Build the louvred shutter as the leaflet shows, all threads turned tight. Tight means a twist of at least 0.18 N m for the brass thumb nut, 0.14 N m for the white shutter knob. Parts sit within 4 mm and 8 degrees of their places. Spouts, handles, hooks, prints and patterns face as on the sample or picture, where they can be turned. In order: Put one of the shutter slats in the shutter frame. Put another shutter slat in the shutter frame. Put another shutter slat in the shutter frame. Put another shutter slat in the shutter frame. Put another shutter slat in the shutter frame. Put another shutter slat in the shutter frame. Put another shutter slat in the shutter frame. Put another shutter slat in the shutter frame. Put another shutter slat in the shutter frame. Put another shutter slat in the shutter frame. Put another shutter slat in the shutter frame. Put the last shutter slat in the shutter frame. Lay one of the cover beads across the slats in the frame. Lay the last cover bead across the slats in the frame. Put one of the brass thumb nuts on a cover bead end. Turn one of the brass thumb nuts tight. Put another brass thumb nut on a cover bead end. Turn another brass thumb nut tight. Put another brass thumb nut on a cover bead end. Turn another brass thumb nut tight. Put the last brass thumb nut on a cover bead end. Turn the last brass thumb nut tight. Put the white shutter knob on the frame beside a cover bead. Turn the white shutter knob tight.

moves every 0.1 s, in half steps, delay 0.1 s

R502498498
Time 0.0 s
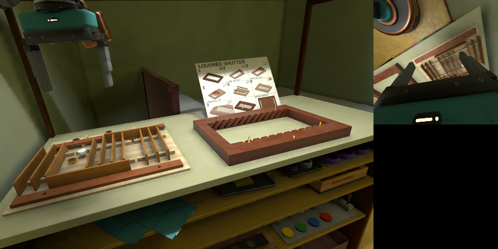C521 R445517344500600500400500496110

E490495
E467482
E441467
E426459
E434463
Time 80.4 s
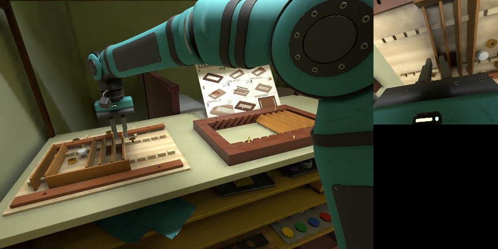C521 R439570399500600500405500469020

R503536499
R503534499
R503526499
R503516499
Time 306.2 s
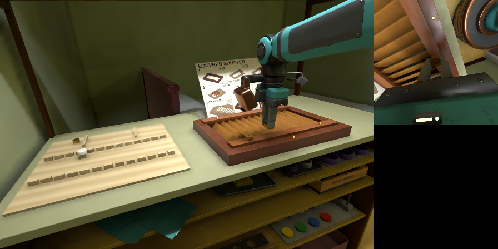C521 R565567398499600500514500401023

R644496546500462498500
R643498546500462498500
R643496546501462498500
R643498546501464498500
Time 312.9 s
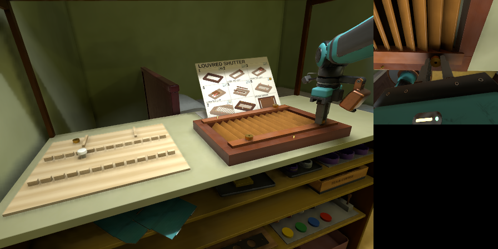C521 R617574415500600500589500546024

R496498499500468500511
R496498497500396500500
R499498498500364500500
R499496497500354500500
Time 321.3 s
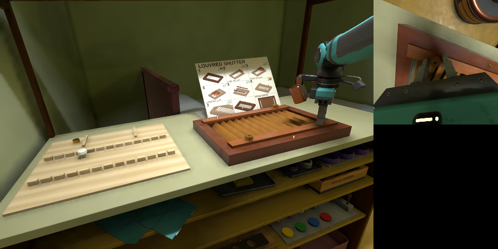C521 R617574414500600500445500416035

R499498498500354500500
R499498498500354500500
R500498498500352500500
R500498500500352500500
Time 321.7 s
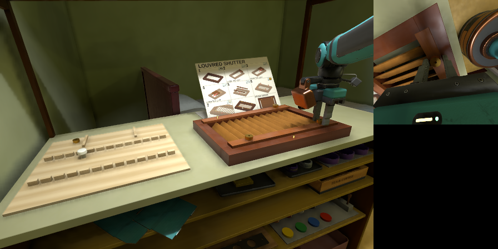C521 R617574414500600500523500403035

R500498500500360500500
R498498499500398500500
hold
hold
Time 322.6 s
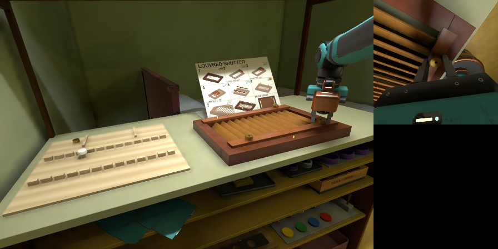C521 R617574415500600500583500444035

R499498498500628500500
R499498499500642500500
R498498499500646500500
R499498497500648500496
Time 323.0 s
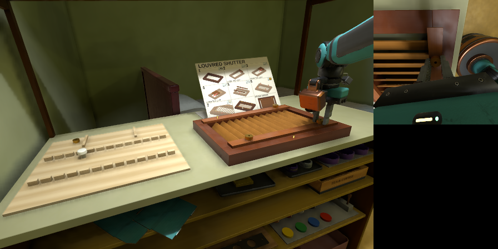C521 R617574415500600500542500409024

R500498498500648500500
R500498498500648500500
R500498498500646500500
R499498496500646500500
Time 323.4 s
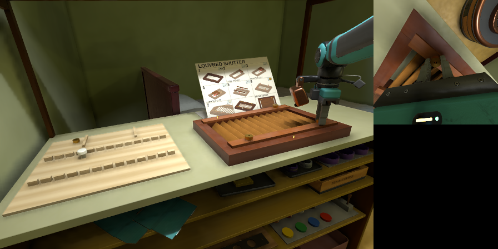C521 R617574415500600500463500407024

R498498497500646500500
R499498496500648500500
R499498497500648500500
R499498497500648500500
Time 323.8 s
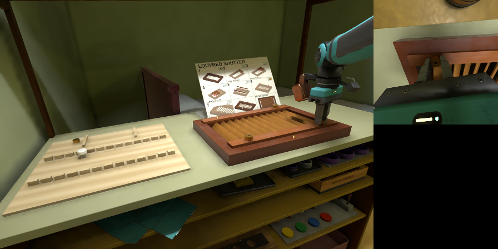C521 R617574415500600500407500463024

R498498498500646500500
R498498496500646500500
R497498497500646500500
R498498496500646500500
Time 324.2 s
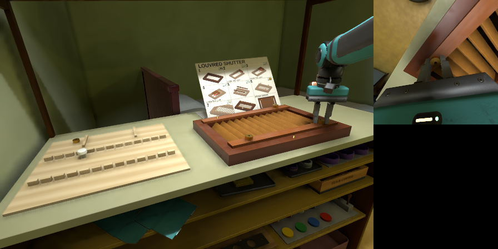C521 R617574415499600500409500541024

R498498497499646498500
R497498497499648499500
R498498496498648499500
R499498497500648500500
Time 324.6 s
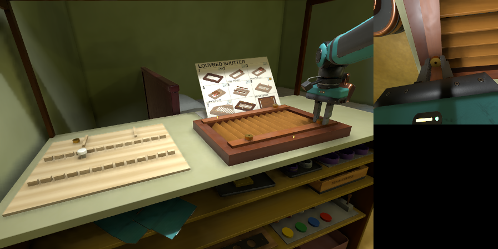C521 R617574415500600500467500594024

R498498498500646500500
R498498498500646500500
R497498497500646500500
R498498496500646500500
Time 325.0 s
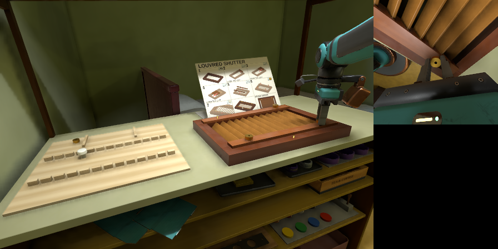C521 R617574415500600500545500589024

R498498497500648500500
R497498497499632502500
R497498496499558502500
R499498497499470502511
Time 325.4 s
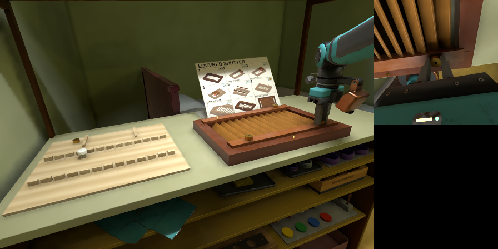C521 R617574415501600500596499530024

R498498498500398500500
R499496498500364500500
R498496499500354500500
R498496499500352500500
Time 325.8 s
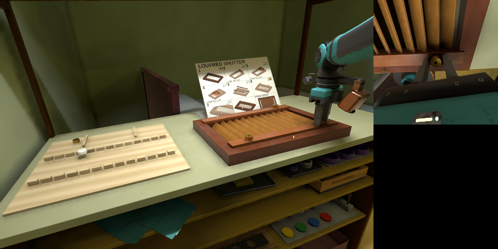C521 R617574414500600500583500556035

R499498499500354500500
R499498498500354500500
R499498498500354500500
R500498498502352500500
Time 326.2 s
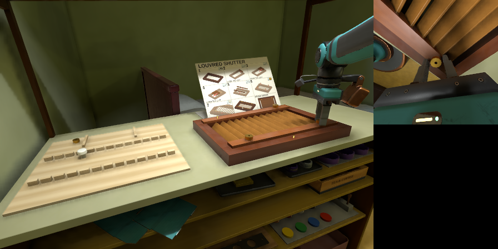C521 R617574415500600500516500599035

R500498498502352500500
R499498498502352500500
R499496497500354500500
R498498499500354500500
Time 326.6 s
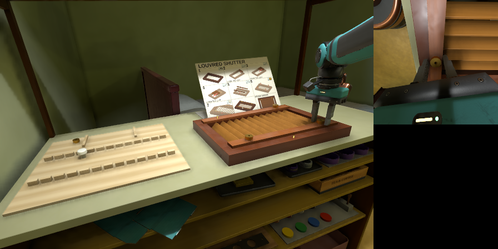C521 R617574415500600500440500580035

R499498498500354500500
R499498498500354500500
R499498498500354500500
R500496498500354500500
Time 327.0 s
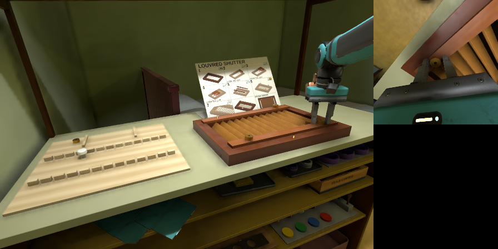C521 R617574415500600500401500512035

R500496498500352500500
R499496498500352500500
R499498497500352500500
R498498499500354500500
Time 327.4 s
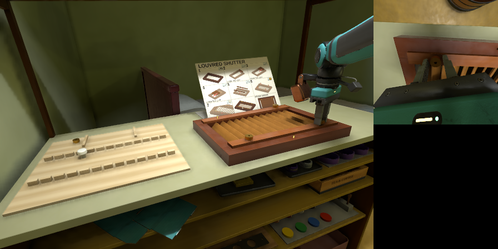C521 R617574415500600500423500436035

R499498498500354500500
R499498498501354502500
R499498498500354500500
R500498498500352500500
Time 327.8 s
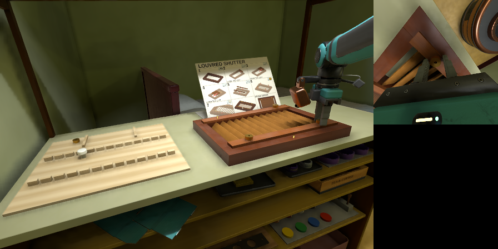C521 R617574415500600500493500400035

R498498498500352500500
R499498497498360499500
R499498497498398499500
hold
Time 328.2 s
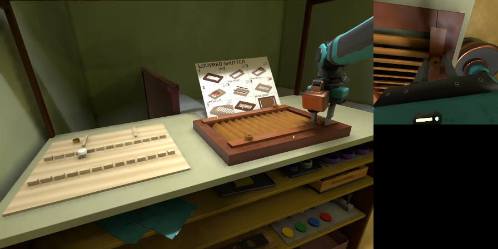C521 R617574414500600500567500426035

R499496498500478500500
hold
hold
R499498498
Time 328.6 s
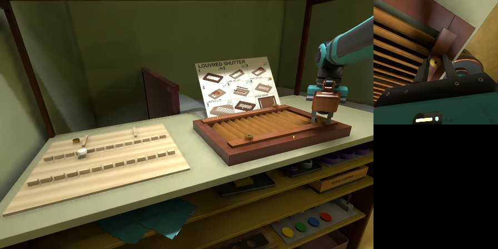C521 R617574414500600500584500445035

R499498498500526500486
R499498498500568500500
R499498498500610500500
R499498498500634500500
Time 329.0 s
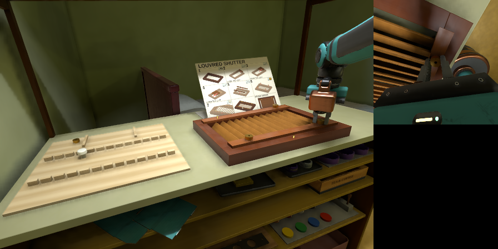C521 R617574415500600500572500431024

R498498499500644500500
R499498497500646500496
R499498497500648500500
R500498498500646500500
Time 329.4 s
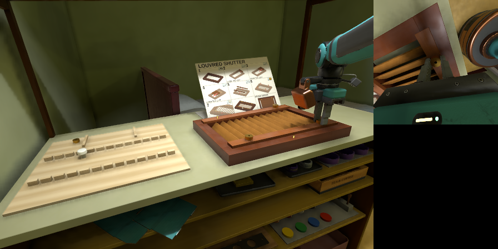C521 R617574415500600500503500400024

R500498498500646500500
R499498496500646500500
R498498496500648500500
R499498496500648500500
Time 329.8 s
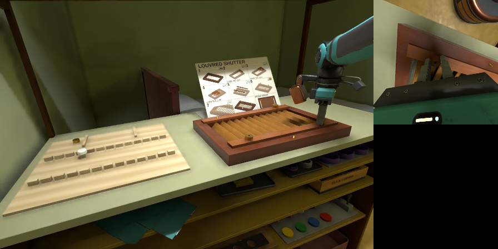C521 R617574415500600500430500429024

R498498496500648500500
R499498497500646500500
R499498496500646500500
R498498496500646500500
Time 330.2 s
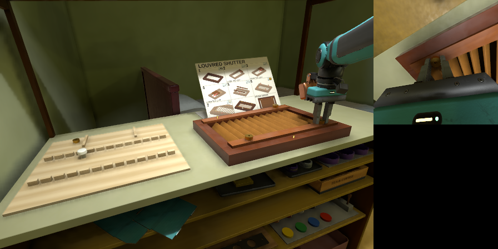C521 R617574415500600500400499502024

R498498496500648500500
R499498496498648501500
R498498497498648501500
R497498497497646500500
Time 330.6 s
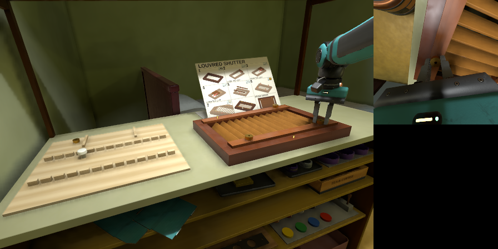C521 R617574415500600501433499574024

R498498496498646499500
R497498497498646499500
R497498497500648500500
R498498498500648500500
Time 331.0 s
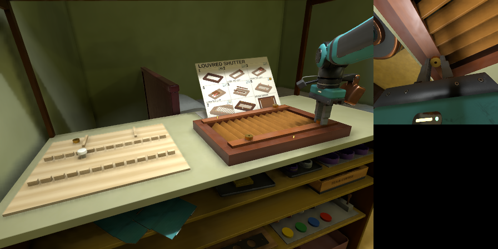C521 R617574415500600500507500600024

R497498496500648500500
R497498497500646500500
R498498497498646501500
R497498497499646501500
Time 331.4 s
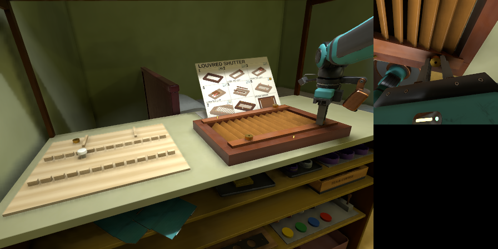C521 R617575415500600500577499564024

hold
R499498497500514500500
R498498498500430500511
R498498498500378500500
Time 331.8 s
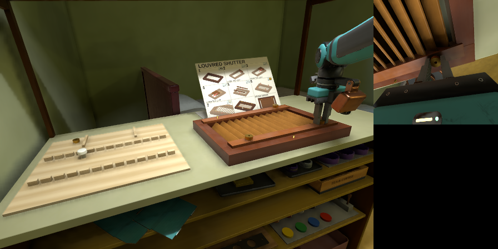C521 R617575415500600500597500524027

R498498499500360500500
R498498499500354500500
R498498499500354500500
R499496498500354500500
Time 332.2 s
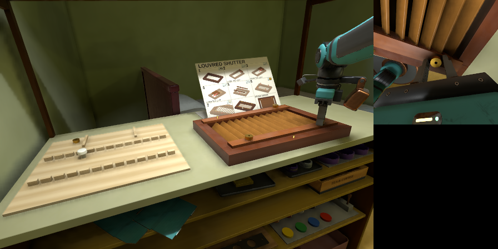C521 R617575415500600500555500584035

R499496498500354500500
R499498498500354500500
R500498498500354500500
R498498498502354500500
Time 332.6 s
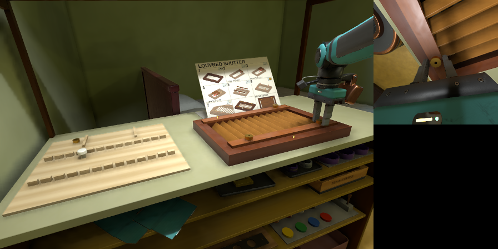C521 R617575415500600500477500597035

R499498497502354501500
R499498497502354501500
R500498497500354500500
R499498498500354500500
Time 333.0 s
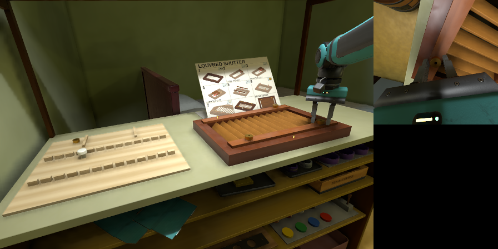C521 R617575415500600500414500551035

R499496498500354500500
R498496499500354500500
R500496498500354500500
R498498498500354500500
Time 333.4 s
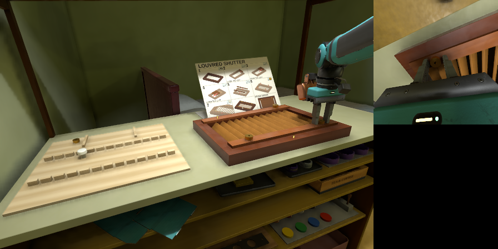C521 R617575415500600500403500474035

R499498497500354500500
R499498497500354500500
R499498499500354500500
R499498498500354500500
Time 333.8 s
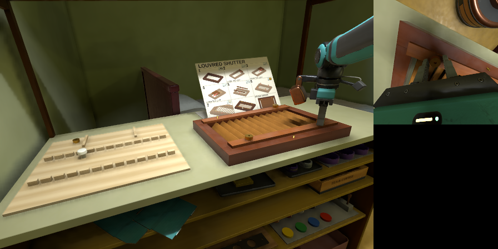C521 R617575414500600500452500412035

R499498498500354500500
R500498498500354500500
R500496498500354500500
R500498498500354500500
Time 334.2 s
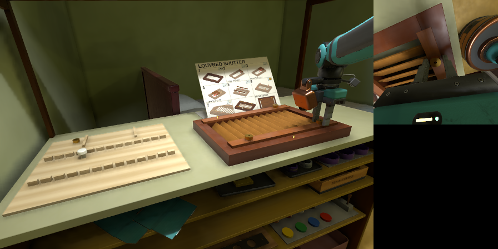C521 R617575414500600500530500405035

R498498499500402500486
R498498499500484500500
R499498499499566501500
R499498499499614501500
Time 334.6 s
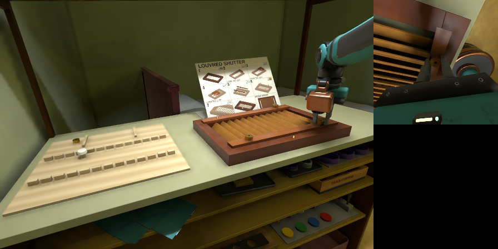C521 R617575414500600501569500427025

R498498499500632500494
R499498497500636500500
R499498497500638500500
R498498498500638500500
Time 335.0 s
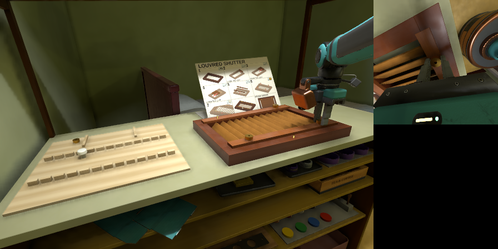C521 R617575415500600500505500400025

R498498498500638500500
R500498498500636500500
R499498498500636500500
R499498498500638500500
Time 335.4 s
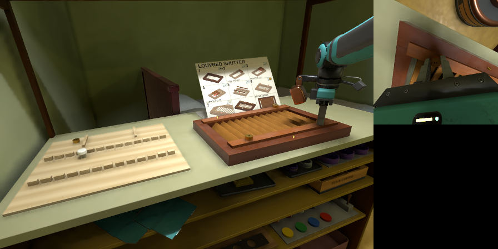C521 R617575415500600500435500424025

R500498497500638500500
R499498497500638500500
R499498497500638500500
R498498498500638500500
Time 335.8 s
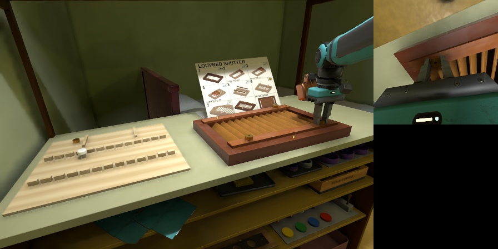C521 R617575415500600500401500489025

R498498496500614500500
R497498496500574500500
hold
hold
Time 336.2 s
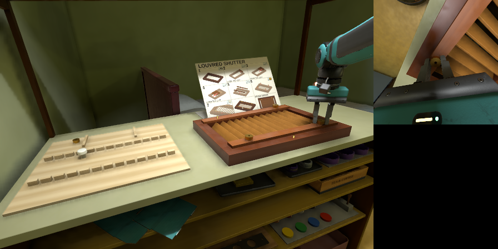C521 R617575415500600500411500546025

hold
hold
R498498497500518500490
R498498497500536500500
R498498497500552500500
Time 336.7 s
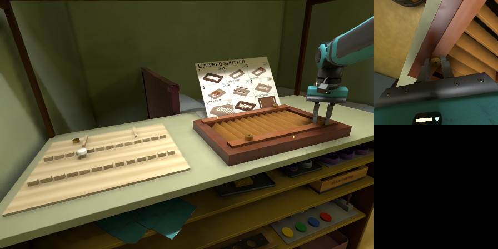C521 R617575415500600500413500550025

R498498497500558500500
R498498497500558500500
R497498497500558500500
R497498497500558500500
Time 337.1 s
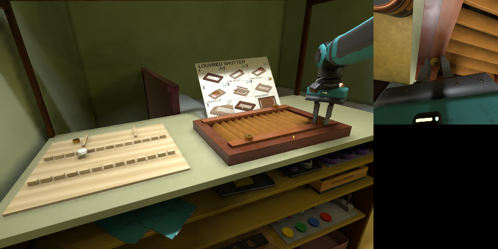C521 R617575415500600500432500573025

R497498498500560500500
R497498498500560500500
R497498496500560500500
R497498497499560502500
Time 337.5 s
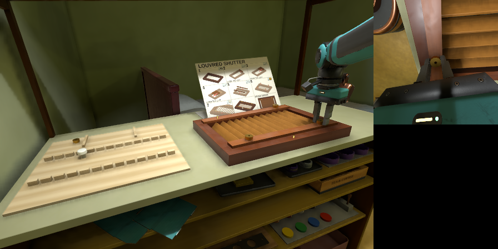C521 R617575415500600500459500591025

R499498497499558502500
R501498498500486500500
R500498498500468498500
hold
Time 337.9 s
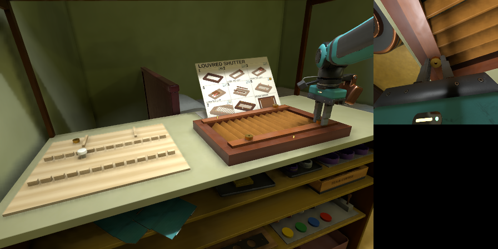C521 R617575415499600500485500599025

hold
hold
R501498498500514500500
R501498498500526500500
